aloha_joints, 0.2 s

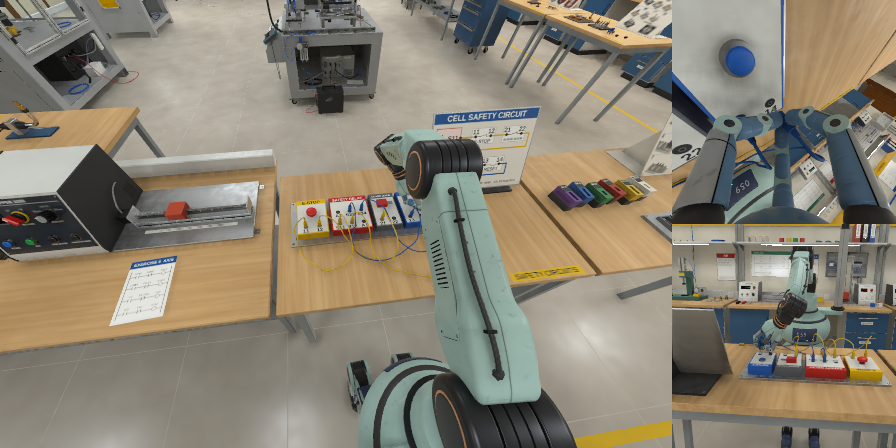R joints 5 57 62 -34 81 138, 522 -189 87, -41 -54 -74, -46 -57 68, 8, tips 0 -11 142, 12 4 143, -12 4 143. Torso joints 275. Base. Camera 45 200 716, 58 -8 -81, -14 -99 0
[0.084, 0.987, 1.087, -0.601, 1.422, 2.401, 0.06, 0.000, -0.011, 0.142, 0.012, 0.004, 0.143, -0.012, 0.004, 0.143, 0.275, 0.000, 0.000, 0.000]

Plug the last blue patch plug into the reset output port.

[0.083, 1.007, 1.067, -0.605, 1.428, 2.402, 0.00, 0.000, -0.010, 0.142, 0.004, 0.003, 0.140, -0.006, 0.003, 0.140, 0.275, 0.000, 0.000, 0.000]
